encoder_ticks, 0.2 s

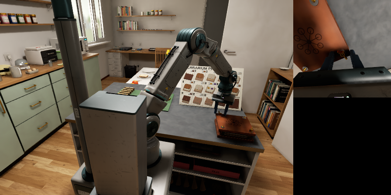R joints 36 36 -8 94 6 51 -24, 471 -358 75, 0 0 -100, 36 93 0, 43. Torso joints 517. Base. Camera -454 -163 560, 88 24 -42, 26 -96 -1
2453,2457,1961,3118,2116,2623,1771,43,517,0,0,2048

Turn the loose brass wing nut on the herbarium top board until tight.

2424,2458,1919,3120,2149,2624,1920,18,517,0,0,2048
